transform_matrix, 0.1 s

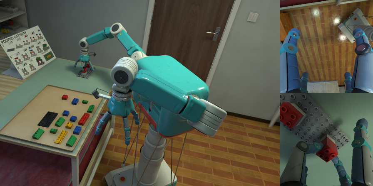R 265 -745 820, 1 0 -100, 61 79 1, 25, tips 0 -17 122, 80 0 121, 0 21 122, -75 0 122. L 450 316 1179, 0 0 -100, 1 -100 0, 126, tips 0 73 123, 73 0 123, 0 -73 123, -73 0 123. Base. Camera 709 818 1702, -45 -70 -55, -88 46 14
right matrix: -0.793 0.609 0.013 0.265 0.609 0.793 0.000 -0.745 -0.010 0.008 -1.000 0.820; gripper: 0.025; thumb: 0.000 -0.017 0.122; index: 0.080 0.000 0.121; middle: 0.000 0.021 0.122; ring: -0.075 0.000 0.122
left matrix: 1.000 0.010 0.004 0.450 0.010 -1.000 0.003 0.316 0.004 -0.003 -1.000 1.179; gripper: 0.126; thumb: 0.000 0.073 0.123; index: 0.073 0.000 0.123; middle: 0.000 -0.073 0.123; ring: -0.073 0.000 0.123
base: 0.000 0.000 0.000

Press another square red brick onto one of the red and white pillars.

right matrix: -0.794 0.607 0.006 0.265 0.607 0.794 0.006 -0.744 0.000 0.008 -1.000 0.813; gripper: 0.010; thumb: 0.000 0.000 0.113; index: 0.083 0.000 0.118; middle: 0.000 -0.005 0.108; ring: -0.076 0.000 0.122
left matrix: 1.000 0.010 0.003 0.451 0.010 -1.000 0.005 0.314 0.003 -0.005 -1.000 1.179
